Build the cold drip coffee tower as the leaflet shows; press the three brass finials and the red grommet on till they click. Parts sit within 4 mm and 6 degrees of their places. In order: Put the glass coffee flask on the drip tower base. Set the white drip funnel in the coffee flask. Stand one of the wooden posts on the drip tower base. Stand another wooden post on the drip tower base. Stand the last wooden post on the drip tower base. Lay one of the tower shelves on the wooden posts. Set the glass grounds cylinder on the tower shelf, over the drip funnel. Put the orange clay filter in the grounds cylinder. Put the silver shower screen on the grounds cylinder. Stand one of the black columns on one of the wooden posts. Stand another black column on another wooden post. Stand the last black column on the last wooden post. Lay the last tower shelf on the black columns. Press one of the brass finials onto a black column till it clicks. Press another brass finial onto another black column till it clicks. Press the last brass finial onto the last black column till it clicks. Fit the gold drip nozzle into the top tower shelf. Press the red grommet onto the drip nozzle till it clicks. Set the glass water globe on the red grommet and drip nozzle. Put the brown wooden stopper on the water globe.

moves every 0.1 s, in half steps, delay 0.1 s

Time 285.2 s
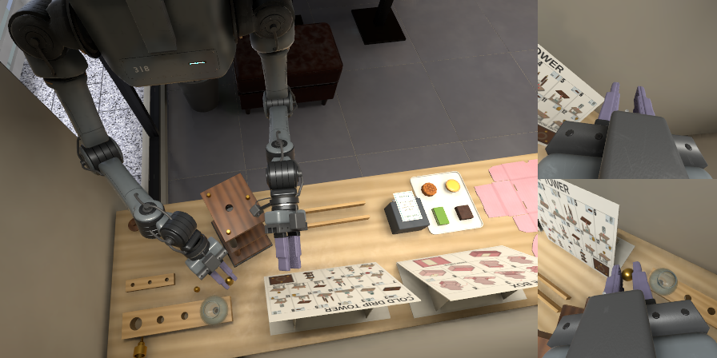C564 R475718278553568449431499427019e379694363 L512680280508528404427437475026e508700415

R502444561517528514500
R493450571519526514500
R488462572519526514500
R488472567519526514500
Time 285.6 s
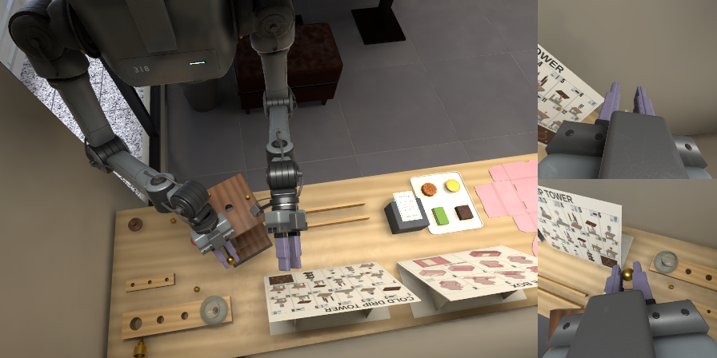C564 R475706291537577448418501443019e384694364 L513680280508528404427437475026e508700415

R487480561517524514500
R491488558514518510500
R493508544506510506500
R495524530
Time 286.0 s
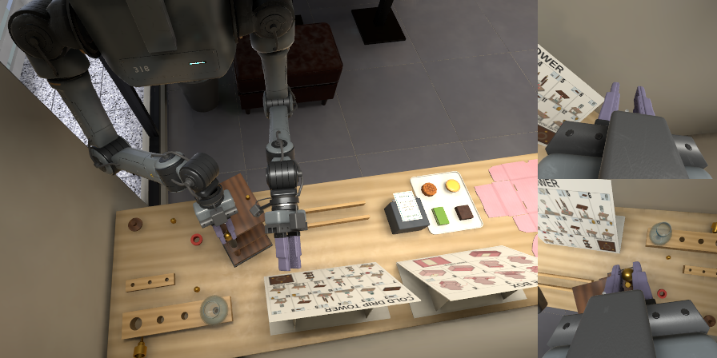C564 R473701305522586453409500458019e387693363 L513680280508528404427437475026e508700415

R498520514
hold
hold
R500500500
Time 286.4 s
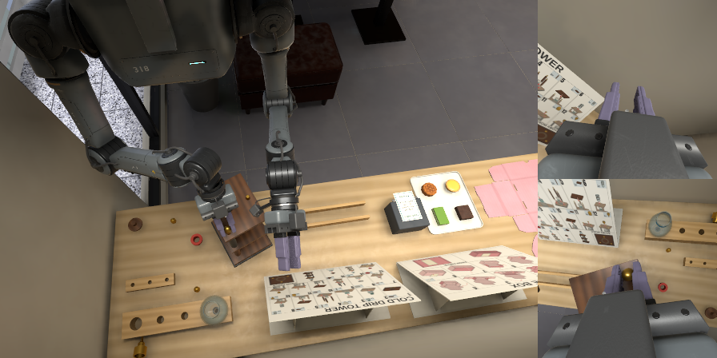C564 R473704309520586454408499460019e384694363 L512680280508528404427437475026e508700415

hold
hold
R498506499
R499514497502500501500
R499522497
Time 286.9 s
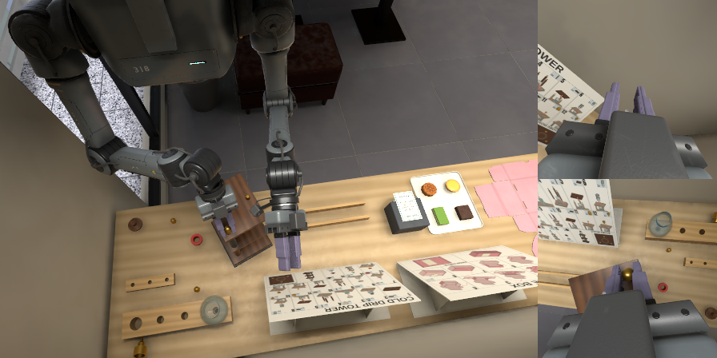C564 R472705309520586454408499460019e384694363 L512680280508528404427437475026e508700415

R498522499
R498514499
hold
R500506500500500500500
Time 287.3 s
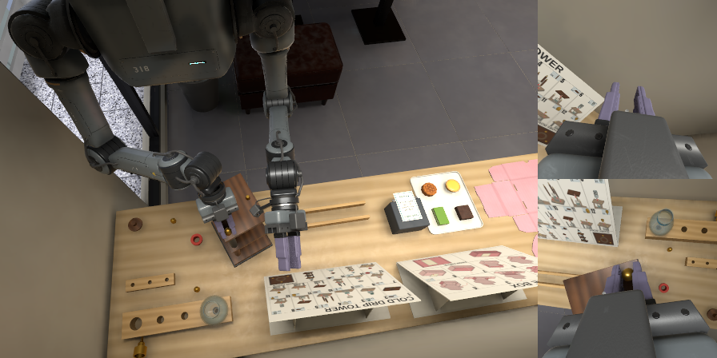C564 R472708308520587454409500460019e383694363 L512679280508528404427437475026e508700415

hold
hold
R498510499
R498514499
R497516501
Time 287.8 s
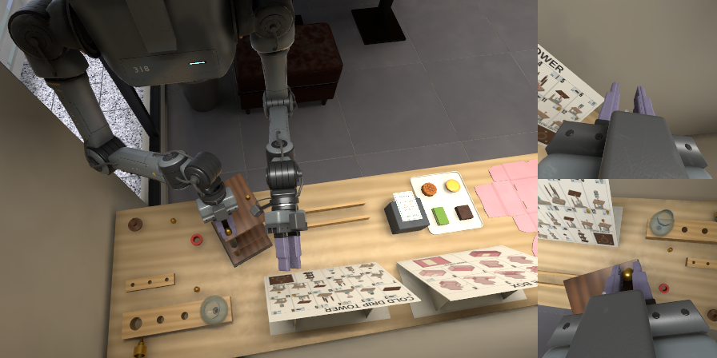C564 R473708308521586454409500460019e382694363 L512680280508528404427437475026e508700415

R497520501
hold
hold
R497512501
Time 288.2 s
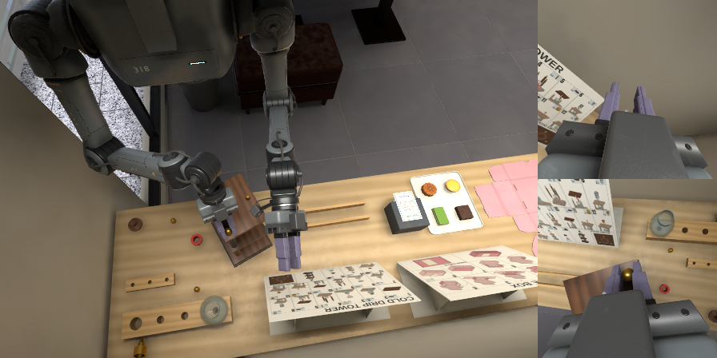C564 R473708308521586453409500460019e382694363 L513679279508528404427437475026e508700415

R497504501
hold
hold
hold
hold
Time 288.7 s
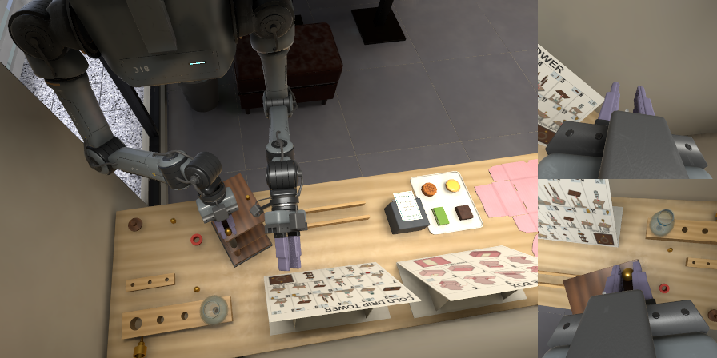C564 R473708308521586454409500460019e382694363 L513680280508528404427437475026e508700415

R498504499502500501515
hold
hold
hold
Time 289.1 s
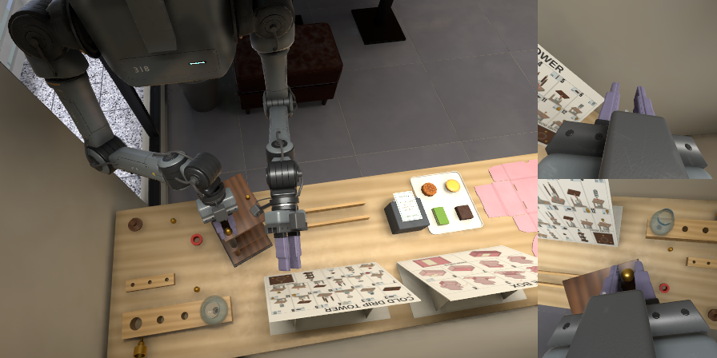C564 R472709308520587454409500460032e383694364 L512680280508528404427437475026e508700415

hold
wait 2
R500476500
R497450501
R491434503
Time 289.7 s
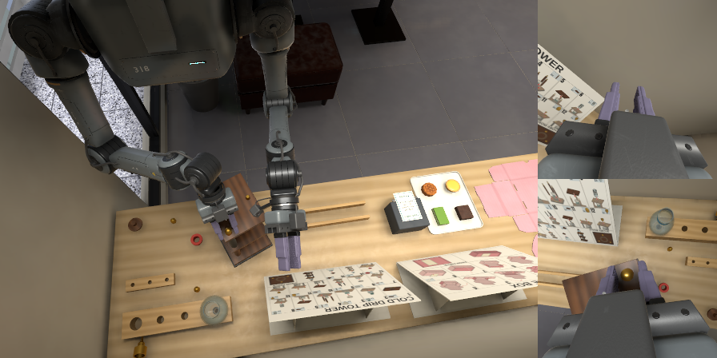C564 R472707308520587455409500460034e383694364 L512680280508528404427437475026e508700415

R477438506
R448480513505506504500
R421528520513510504504
R413562523515510505500
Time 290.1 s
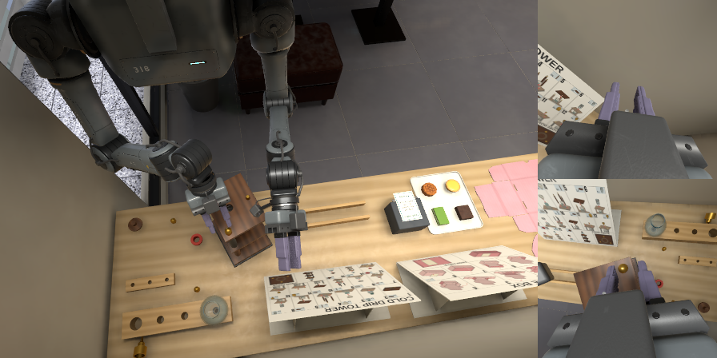C564 R467696310519588456408500461034e385695366 L513679279508528404427437475026e508700415

R420576523515510505500
R426580523513510504500
R428582524511510504500
R429584528511508505500
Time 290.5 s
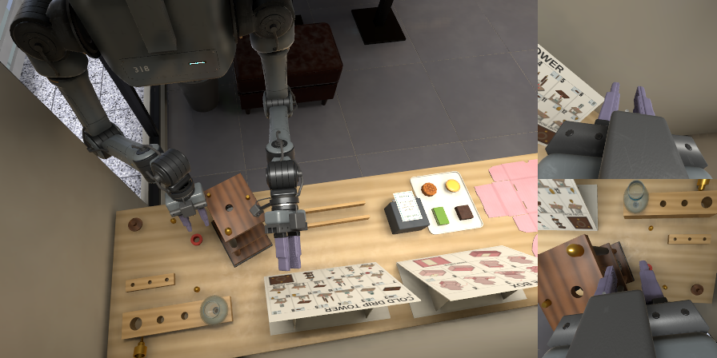C564 R449711315514593465405502468038e373699381 L513680280508528404427437475026e508700415

R429582533513508504500
R432582536515508505500
R435582541517508505500
R435582543517508505500
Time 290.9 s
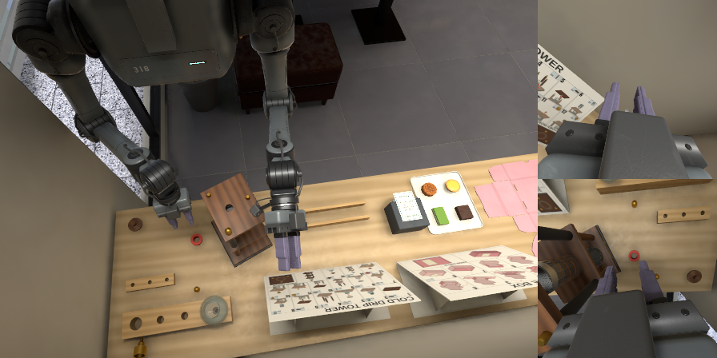C564 R433730322509596474403502474038e363699396 L512680280508528404427437475026e508700415

R436580545517506505500
R439580548519506506500
R444584547521508506500
R449588545521508506500
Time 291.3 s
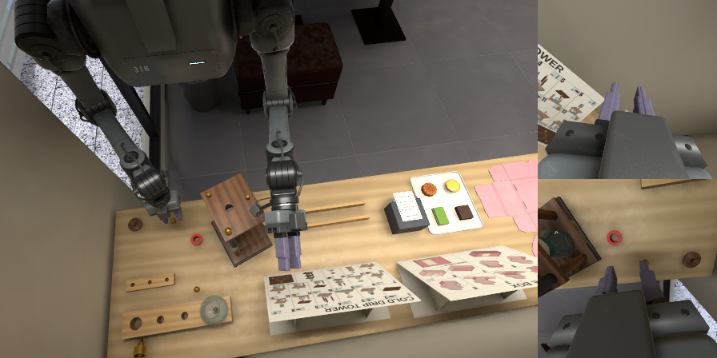C564 R419748332504599487402501479038e362698411 L512680280508528404427437475026e508700415

R452590540519508506500
R461592532
R472592523
R481576513
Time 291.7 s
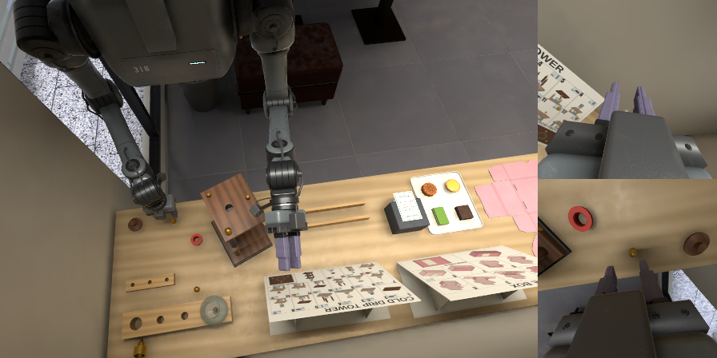C564 R409768341500600500401500485038e366696419 L513680280508528404427437475026e508700415

R492554506
R498528499e493502489
hold
hold
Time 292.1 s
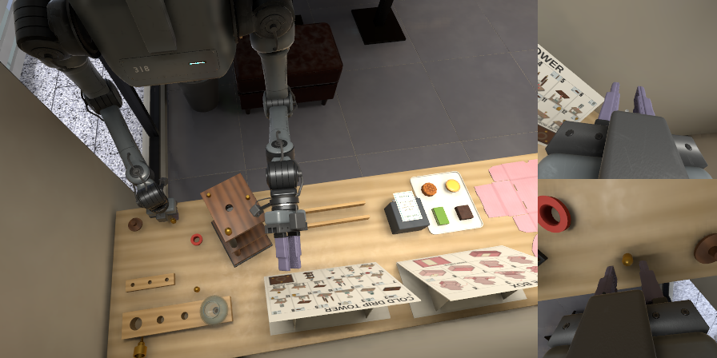C564 R407780343500600500401500485038e365696418 L513680280508528404427437475026e508700415

hold
hold
hold
R500522500
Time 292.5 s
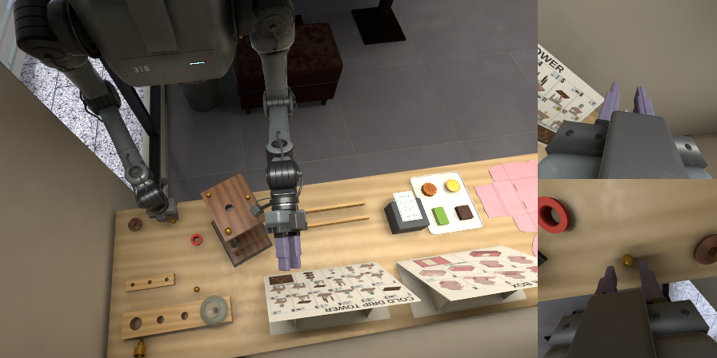C564 R407780343500600499401500485038e364696418 L513680280508528404427437475026e508700415

R501542498
R503544499
R501536498
R500522500
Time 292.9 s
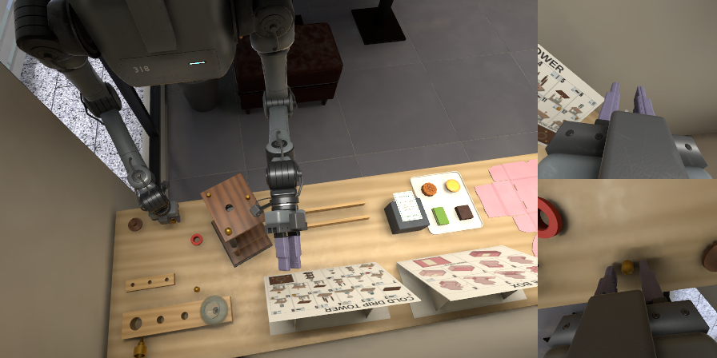C564 R407787343500600500401500485038e365697415 L512680280508528404427437475026e508700415

hold
hold
R498500499500500500471
hold
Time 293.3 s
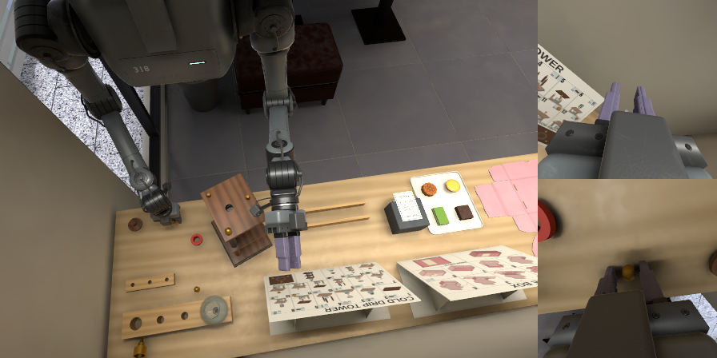C564 R407790343500600499401500485038e365698414 L512680280508528404427437475026e508700415

hold
hold
hold
hold
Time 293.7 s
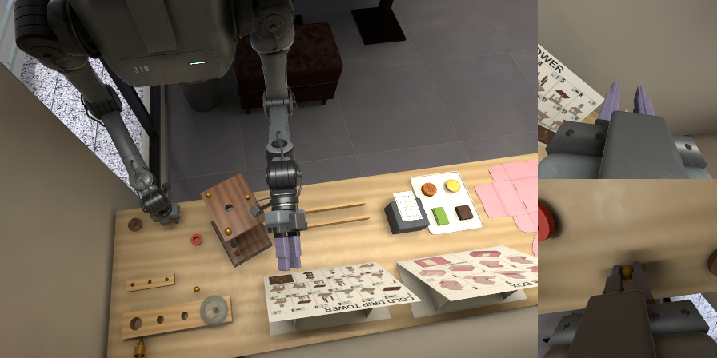C564 R407790342500600499401500485019e365698414 L512680280508528404427437475026e508700415

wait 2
R500478500
R500452500
R499430502
R500418500
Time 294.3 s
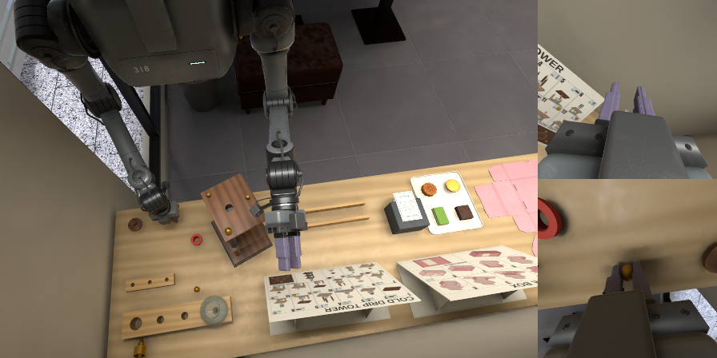C564 R407785342500600499401500485019e365697416 L512680280508528404427437475026e508700415

R500410500
R502412501
R502424501
R500440500
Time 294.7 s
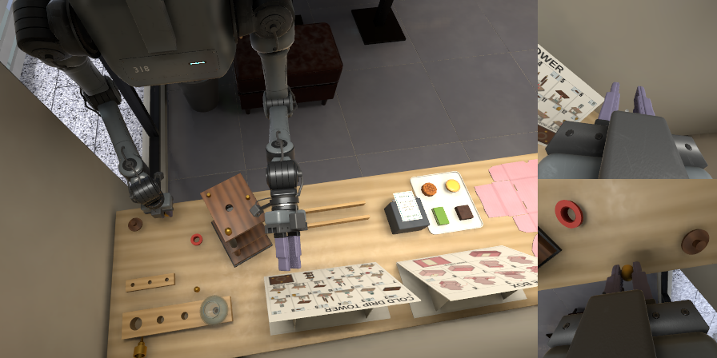C564 R407766343500600499401500485019e364695422 L512680280508528404427437475026e508700415

R500466500
hold
hold
hold
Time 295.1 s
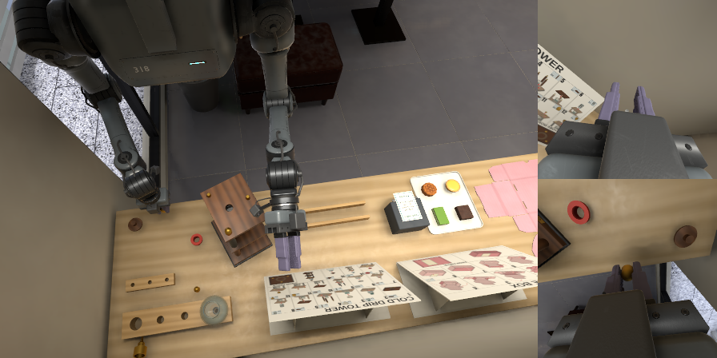C564 R407758343500600500401500485019e365695423 L512680280508528404427437475026e508700415

hold
R500494500e501494498 L500494500e500494500
R500482500e501482498 L500482500e500482500
R501468498e501468498 L500468500e500468500
R500458500e503460499 L500458500e500460500
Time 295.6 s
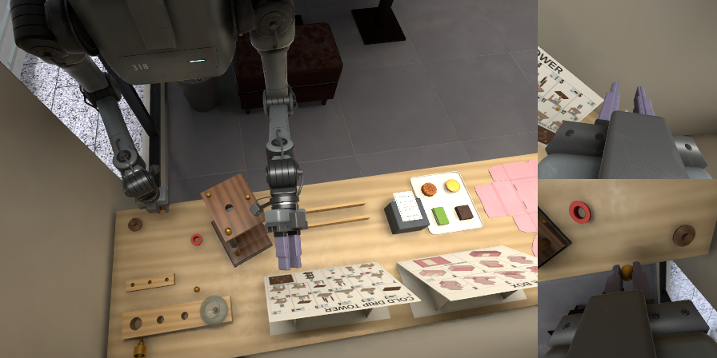C564 R407755343500600500401500485019e365693423 L512677280508528404427437475026e508699415

R500450500e502458501 L500450500e501458496
R500452500e500458500 L500450500e501458496
R500454500e501460498 L500454500e501458498
R500456500e501460498 L500458500e501460498
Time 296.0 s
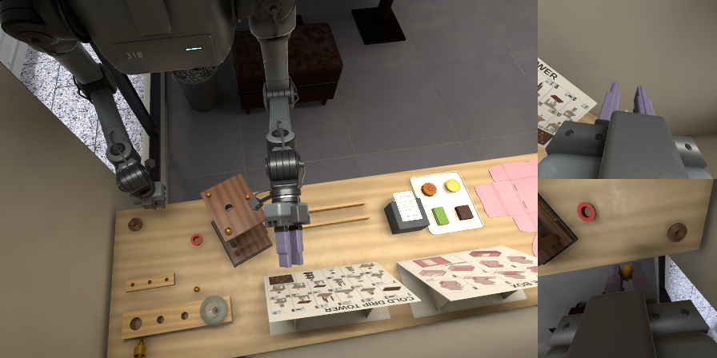C564 R407744343500600500401500485019e365684423 L512666280508528404427437475026e508690415

R500462500e501460498 L500462500e500460500
R500462500e501460498 L500462500e500460500
R500460500e501460498 L500460500e500460500
R500460500e500460500 L500458500e498460499
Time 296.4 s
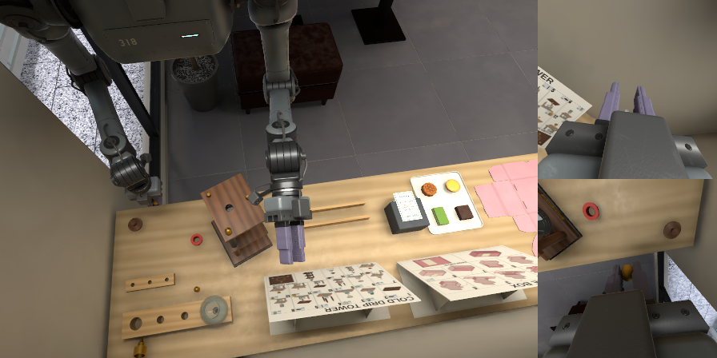C564 R407735343500600500401500485019e365676423 L512657280508528404427437475026e508681415

R500460500e500460500 L500460500e500460500
R498460499e500460500 L500460500e500460500
R500460500e501460498 L500460500e500460500
R500460500e501460498 L500460500e500460500
